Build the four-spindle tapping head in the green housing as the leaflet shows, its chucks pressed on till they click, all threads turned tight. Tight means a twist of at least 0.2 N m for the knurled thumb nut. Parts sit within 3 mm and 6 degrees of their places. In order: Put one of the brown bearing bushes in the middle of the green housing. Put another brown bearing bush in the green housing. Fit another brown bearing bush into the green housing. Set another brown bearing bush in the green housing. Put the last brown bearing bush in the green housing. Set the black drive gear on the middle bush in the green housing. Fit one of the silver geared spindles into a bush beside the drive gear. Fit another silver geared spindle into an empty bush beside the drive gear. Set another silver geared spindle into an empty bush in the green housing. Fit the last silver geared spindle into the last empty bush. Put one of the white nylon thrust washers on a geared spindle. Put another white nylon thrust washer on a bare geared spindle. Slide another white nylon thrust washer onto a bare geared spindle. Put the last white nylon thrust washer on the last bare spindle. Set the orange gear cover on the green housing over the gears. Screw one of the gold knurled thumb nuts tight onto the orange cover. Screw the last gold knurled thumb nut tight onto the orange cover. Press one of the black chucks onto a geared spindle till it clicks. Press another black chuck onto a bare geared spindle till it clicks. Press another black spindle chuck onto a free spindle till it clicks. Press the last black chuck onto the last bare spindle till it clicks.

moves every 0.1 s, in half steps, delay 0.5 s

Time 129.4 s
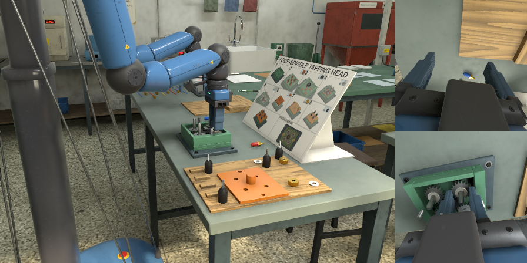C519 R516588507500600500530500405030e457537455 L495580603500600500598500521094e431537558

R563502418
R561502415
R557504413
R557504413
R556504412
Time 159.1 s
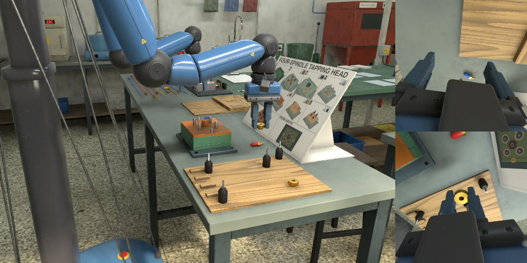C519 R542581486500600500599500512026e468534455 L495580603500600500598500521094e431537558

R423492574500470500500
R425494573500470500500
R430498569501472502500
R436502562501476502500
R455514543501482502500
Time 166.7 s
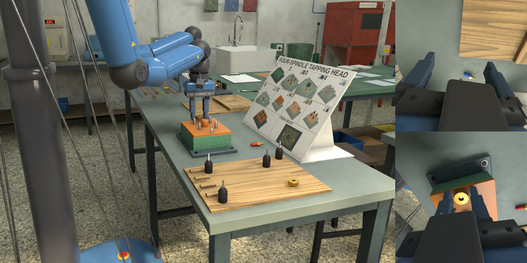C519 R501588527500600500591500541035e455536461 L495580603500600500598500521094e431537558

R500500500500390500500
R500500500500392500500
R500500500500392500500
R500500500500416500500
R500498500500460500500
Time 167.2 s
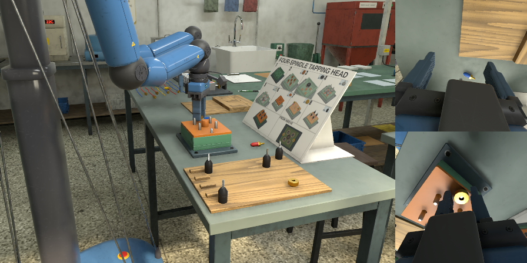C519 R501588527500600500513500599035e455536462 L495580603500600500598500521094e431537558

R500498500500490500500
hold
R499500498500500500466
hold
hold
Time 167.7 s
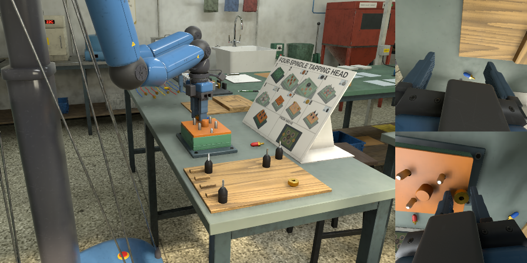C519 R501588527500600500438500579035e455536462 L495580603500600500598500521094e431537558

hold
hold
R500500500
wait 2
R500500500500546500500
R500500500500592500500
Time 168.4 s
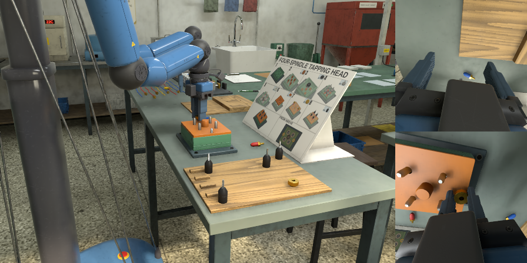C519 R501588527500600500438500578025e455536461 L495580603500600500598500521094e431537558

R500500500500608500500
R500500500500608500500
R500500500500608500500
R500500500500608500500
R500500500500610500500
R500500500500610500500
R500500500500608500500
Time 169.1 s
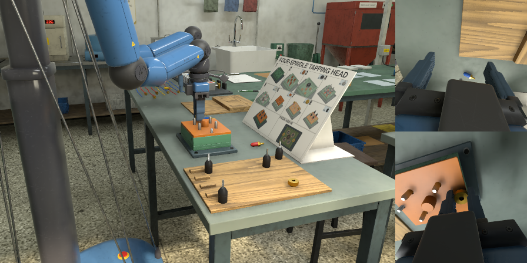C519 R501588527500600500498500600025e455536462 L495580603500600500598500521094e431537558

R500500500500608500500
R500500500500608500500
R500500500500608500500
R500500500500608500500
R500500500500610500500
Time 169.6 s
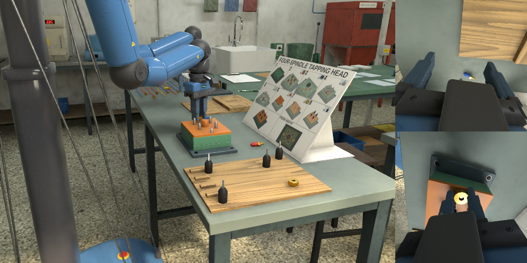C519 R501588527500600500584500554025e455536462 L495580603500600500598500521094e431537558

R500500500500610500500
R500500500500608500500
R500500500500608500500
R500500500500608500500
R500500500500610500500
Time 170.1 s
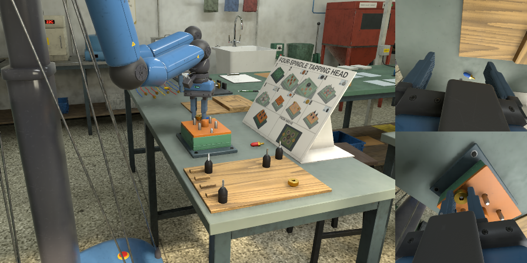C519 R501588527500600500590500456025e455536462 L495580603500600500598500521094e431537558

R500500500500610500500
R500500500500608500500
R500500500500608500500
R500500500500608500500
R500500500500608500500
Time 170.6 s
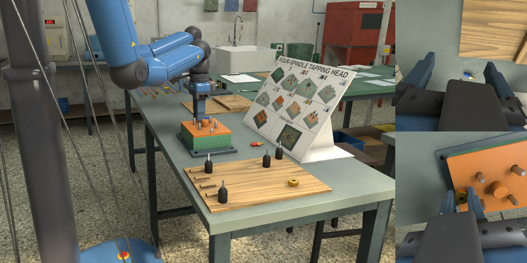C519 R501588527500600500509500400025e455536462 L495580603500600500598500521094e431537558

R500500500500610500500
R500500500500610500500
R500500500500608500500
R500500500500600500500
R500500500500564500500
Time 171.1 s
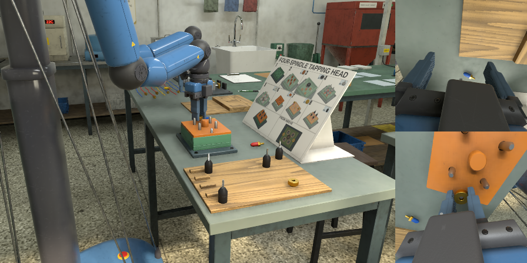C519 R501588527500600500420500441025e455536461 L495580603500600500598500521094e431537558

hold
R500500500500504500500
hold
hold
R500500500500500500510
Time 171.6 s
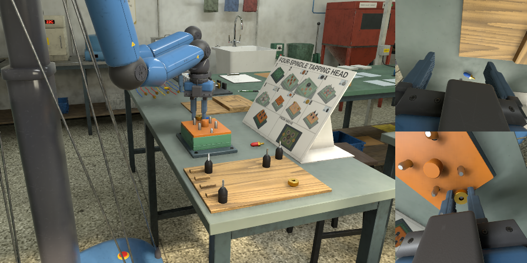C519 R501588527500600500405500532025e455536461 L495580603500600500598500521094e431537558

R500500500500500500509
hold
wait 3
R500500500500492500500
R500500500500454500500
R500498500500414500500
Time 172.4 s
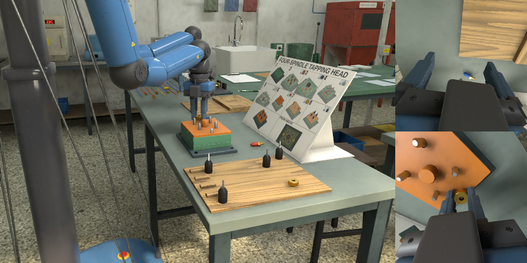C519 R501588527500600500407500536033e455536461 L495580603500600500598500521094e431537558

R500498500500396500500
R500500500500392500500
R500500500500390500500
R500500500500390500500
R499500498500392500500
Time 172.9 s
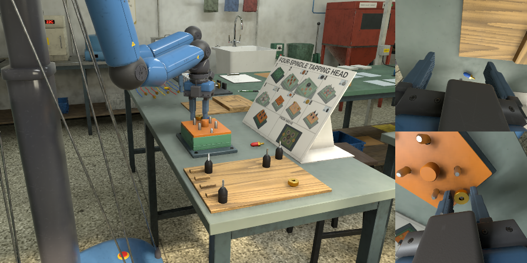C519 R501589527500600500401500513034e455536461 L495580603500600500598500521094e431537558

R499500498500392500500
R500498500500392500500
R500498500500392500500
R500500500500392500500
R500500500500390500500
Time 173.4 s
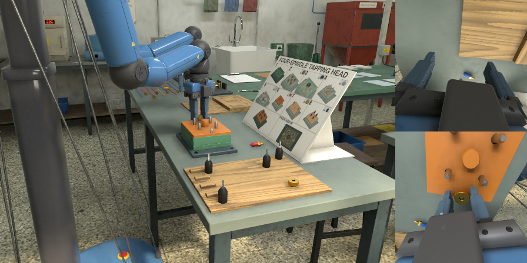C519 R501589527500600500437500422034e455536461 L495580603500600500598500521094e431537558

R500500500500390500500
R500500500499392498500
R500500500499392498500
R498498501500392500500
R500498500500392500500
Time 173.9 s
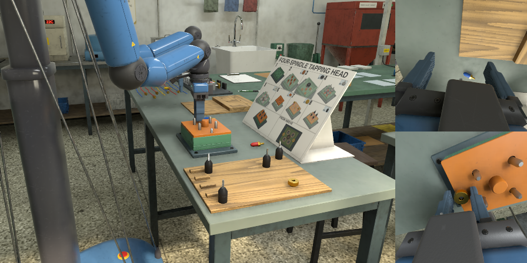C519 R501589527500600500534500406034e455536461 L495580603500600500598500521094e431537558

R500500500500392500500
R499500498500392500500
R500500500500390500500
R500500500500392500500
R500500500500392500500
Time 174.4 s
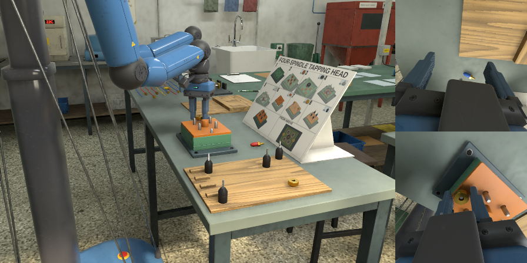C519 R501588527500600500598500480034e455536461 L495580603500600500598500521094e431537558

R500498500500390500500
R500498500500392500500
R500500500500392500500
R499500498500392500500
R499500498502392499500
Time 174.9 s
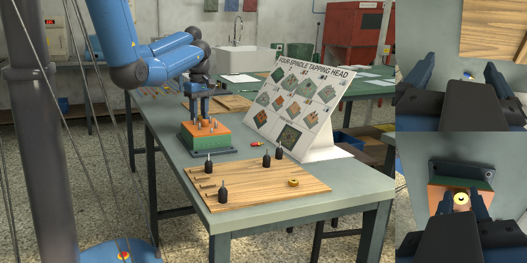C519 R501589527500600500568500574034e455536462 L495580603500600500598500521094e431537558

R500500500502398499500
R500500500500436500500
R500498500500478500500
hold
R500500500500500500466
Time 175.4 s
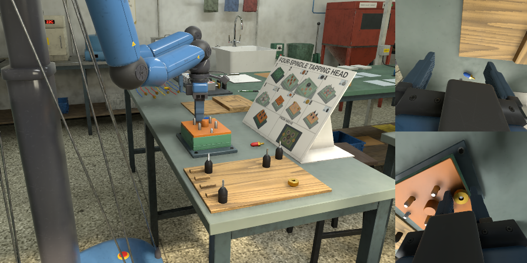C519 R501588527500600500472500596034e455536461 L495580603500600500598500521094e431537558

hold
hold
hold
hold
hold
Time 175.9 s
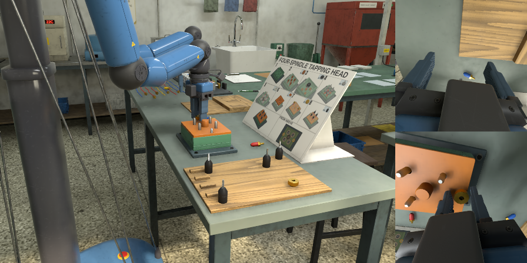C519 R501588527500600500438500578034e455536461 L495580603500600500598500521094e431537558

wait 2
R500500500500546500500
R500500500500592500500
R500500500500608500500
R500500500500608500500
R500500500500608500500
R500500500500608500500
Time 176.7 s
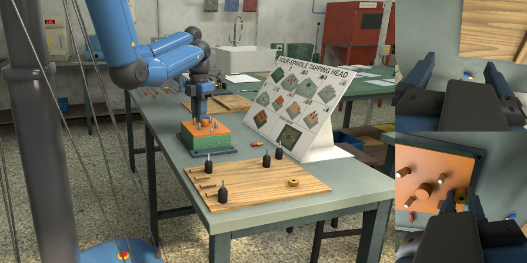C519 R501588527500600500441500581025e455536462 L495580603500600500598500521094e431537558

R500500500500608500500
R500500500500610500500
R500500500500610500500
R500500500500608500500
R500500500500608500500
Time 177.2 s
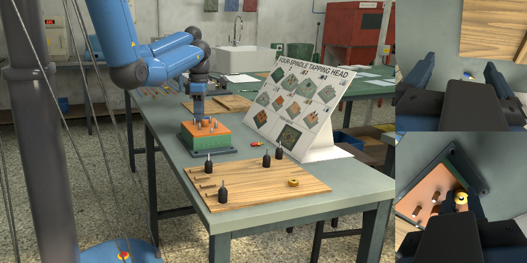C519 R501589527500600500537500593025e455536461 L495580603500600500598500521094e431537558

R500500500500608500500
R500500500500608500500
R500500500500610500500
R500500500500610500500
R500500500500608500500
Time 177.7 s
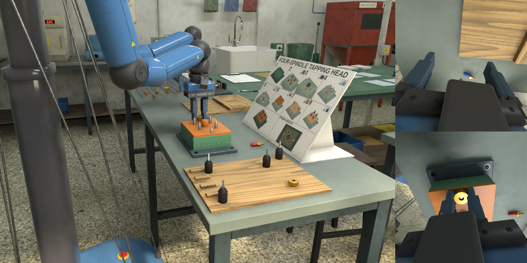C519 R501589527500600500599500516025e455536461 L495580603500600500598500521094e431537558

R500500500500608500500
R500500500500610500500
R500500500500610500500
R500500500500608500500
R500500500502608499500
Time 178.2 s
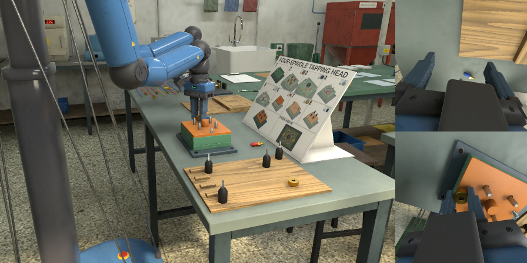C519 R501589527500600500565500424025e455536462 L495580603500600500598500521094e431537558

R500500500502610499500
R500500500500608500500
R500500500500608500500
R500500500500608500500
R500500500500610500500
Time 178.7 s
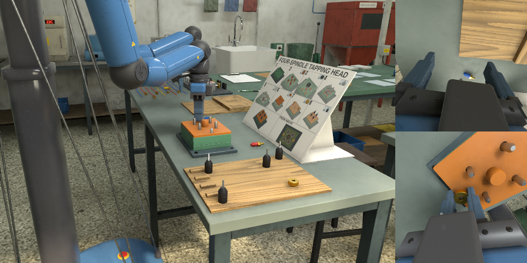C519 R501589527500600500469500405025e455536461 L495580603500600500598500521094e431537558

R500500500500610500500
R500500500500600500500
R500500500500562500500
R500500500500522500500
R500500500500504500500
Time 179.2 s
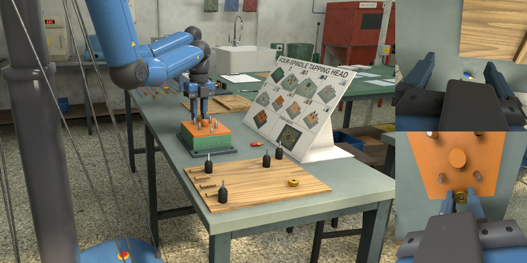C519 R501589527500600500403500478025e455536462 L495580603500600500598500521094e431537558

hold
R500500500500500500510
R500500500500500500509
hold
hold
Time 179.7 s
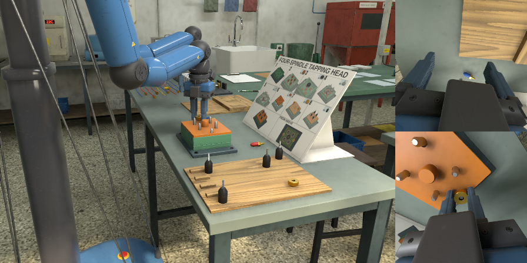C519 R501589527500600500407500536025e455536462 L495580603500600500598500521094e431537558

R500500500500492500500
R500498500500454500500
R499498498500414500500
R499498498500396500500
R500500500500392500500
R500500500500390500500
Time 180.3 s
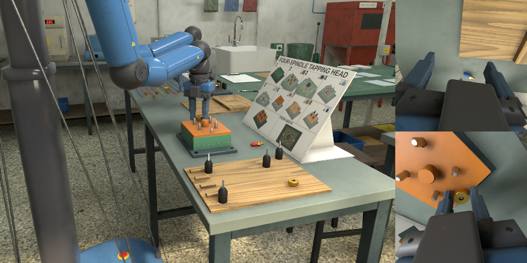C519 R501589527500600500406500535034e455536462 L495580603500600500598500521094e431537558

R500500500500390500500
R500500500500392500500
R500498500500392500500
R500498500500390500500
R500500500500390500500
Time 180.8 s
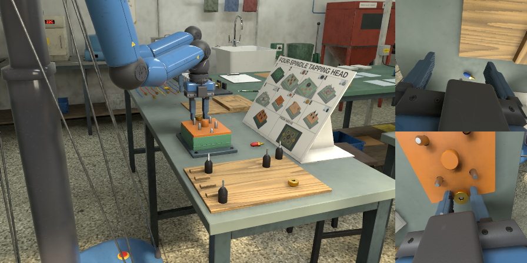C519 R501589527500600500411500454034e455536462 L495580603500600500598500521094e431537558

R500500500500392500500
R499500498500392500500
R499500498500392500500
R500500500500390500500
R500498500500390500500
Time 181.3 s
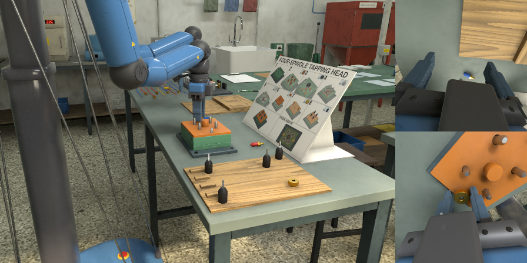C519 R501589527500600500494500400034e455536461 L495580603500600500598500521094e431537558

R500498500499392498500
R500500500499392498500
R498500501500390500500
R500500500500390500500
R500500500500392500500
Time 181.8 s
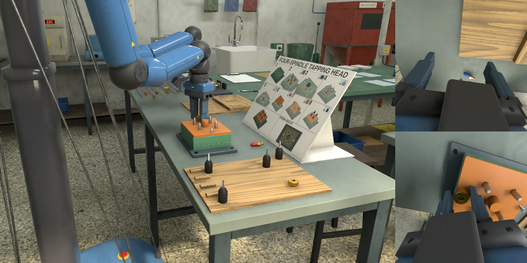C519 R501589527500600501583500444034e455536461 L495580603500600500598500521094e431537558

R500500500500392500500
R500498500500390500500
R500498500500392500500
R500500500500392500500
R500500500500390500500
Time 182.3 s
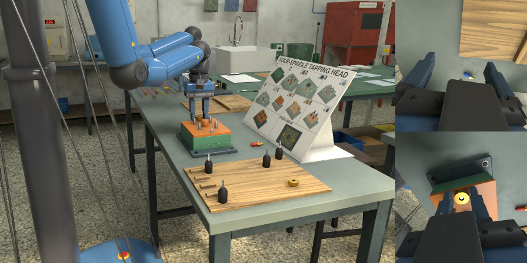C519 R501589527500600500591500542034e455536461 L495580603500600500598500521094e431537558

R500500500500390500500
R500500500500392500500
R499500498502400499500
R499498498502436499500
hold
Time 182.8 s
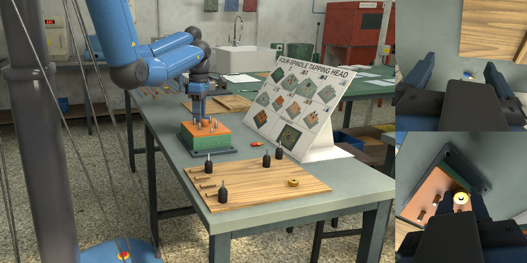C519 R501589527500600500511500599034e455536462 L495580603500600500598500521094e431537558

hold
R500500500500500500466
hold
hold
hold
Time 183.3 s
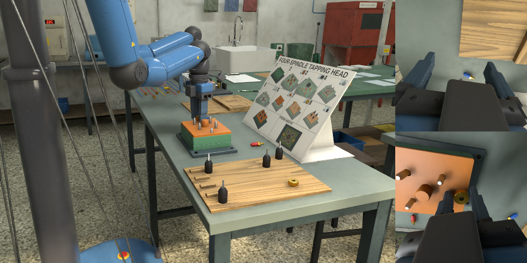C519 R501589527500600500437500578034e455536461 L495580603500600500598500521094e431537558

hold
hold
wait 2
R500500500500546500500
R500500500500592500500
R500500500500608500500
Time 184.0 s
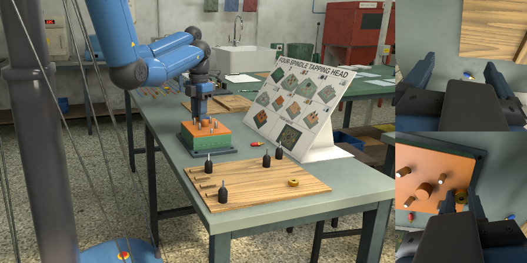C519 R501589527500600500437500577026e455536461 L495580603500600500598500521094e431537558

R500500500500608500500
R500500500500608500500
R500500500500610500500
R500500500500610500500
R500500500500608500500
R500500500500608500500
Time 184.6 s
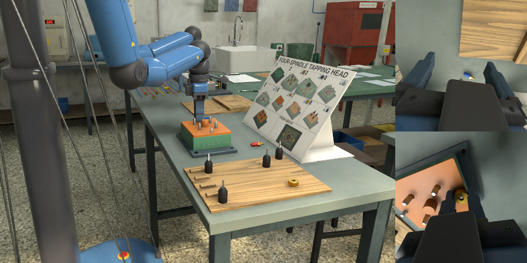C519 R501589527500600500506500600026e455536461 L495580603500600500598500521094e431537558

R500500500500610500500
R500500500500610500500
R500500500500608500500
R500500500500608500500
R500500500500610500500
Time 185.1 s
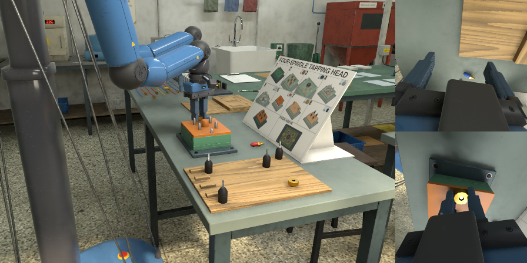C519 R501589527500600500589500546026e455536462 L495580603500600500598500521094e431537558

R500500500502610499500
R500500500502608499500
R500500500500608500500
R500500500500610500500
R500500500500610500500
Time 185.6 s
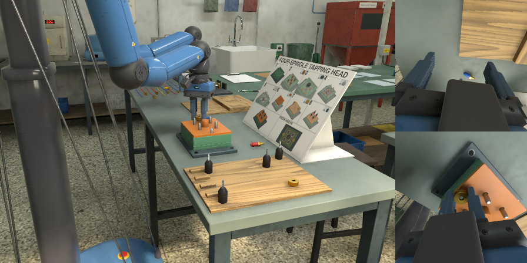C519 R501589527500600500590500457026e455536462 L495580603500600500598500521094e431537558

R500500500500608500500
R500500500500608500500
R500500500500610500500
R500500500500610500500
R500500500500608500500
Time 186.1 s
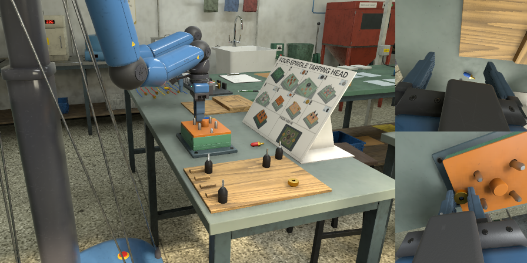C519 R501589527500600500499500400026e455536462 L495580603500600500598500521094e431537558

R500500500500608500500
R500500500500610500500
R500500500500610500500
R500500500500602500500
R500500500500562500500
